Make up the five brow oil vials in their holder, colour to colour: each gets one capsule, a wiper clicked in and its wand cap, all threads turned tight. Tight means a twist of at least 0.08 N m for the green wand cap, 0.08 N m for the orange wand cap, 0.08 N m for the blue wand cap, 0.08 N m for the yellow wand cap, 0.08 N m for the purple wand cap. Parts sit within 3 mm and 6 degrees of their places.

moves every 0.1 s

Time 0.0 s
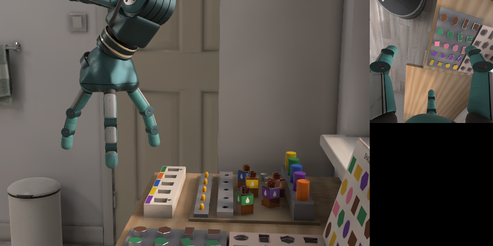C511 R470552473500600500592500462148t500416653i573542653m427542653e444473513

hold
R501500500
R504500501500498499500
R508501504500494497500
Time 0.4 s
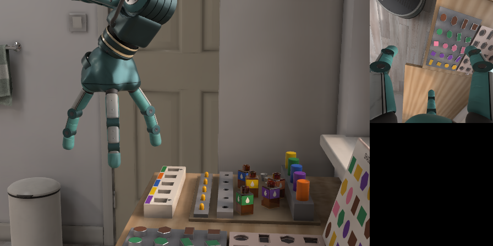C511 R471552473501600500593499464148t500416653i573542653m427542653e445473513

R513502507501489496500
R518501509501486495500
R523500512501482494500
R525501517501478493500
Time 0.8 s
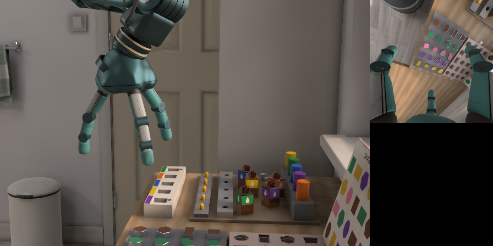C511 R480552478509600503599491487148t500416653i573542653m427542653e446477517

R526500520500475492500
R526498524500472492500
R525496529500469493500
R522494532500467494500
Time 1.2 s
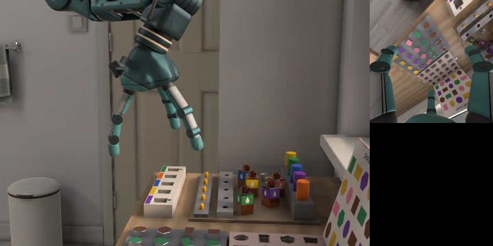C511 R491551489517598509593481531148t500416653i573542653m427542653e445486528

R518493534499466495500
R512492536498465496500
R507491537497464497500
R503489535497464499500
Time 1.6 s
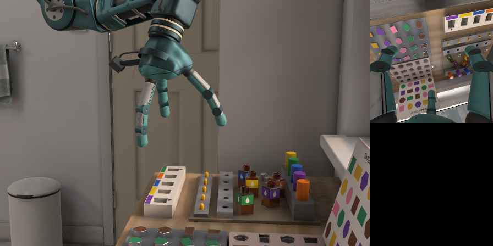C511 R496547505515598515563479574148t500416653i573542653m427542653e442496540

R498488533496466500500
R494487531494468501500
R490487528494470501500
R488487523494472502500
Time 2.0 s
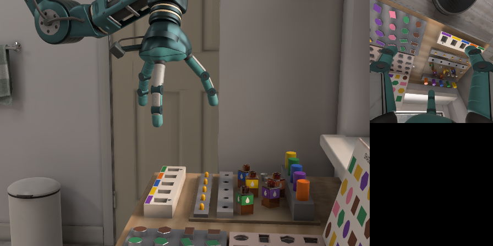C511 R493542516508599512527486595148t500416653i573542653m427542653e435503550

R488487519493475502500
R488488516493479503500
R489490513495483503500
R490491509496487502500
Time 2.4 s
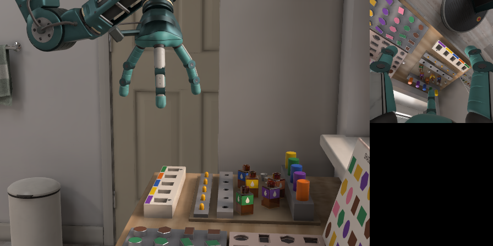C511 R487536524501600503493497600148t500416653i573542653m427542653e429507557

R492493506496490501500
R495496504497493501500
hold
R500499501
